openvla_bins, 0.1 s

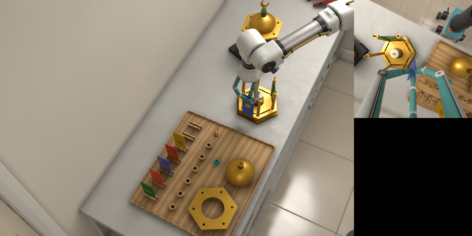R 259 -70 1555, 10 53 84, -56 73 -39, 0, tips 0 -10 199, 5 2 199, -4 2 199. Base. Camera 2274, -8 -55 -83

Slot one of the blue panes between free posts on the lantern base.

130 126 130 127 128 131 4 128 128 128 128 128 128 128 128 128 128 128 128
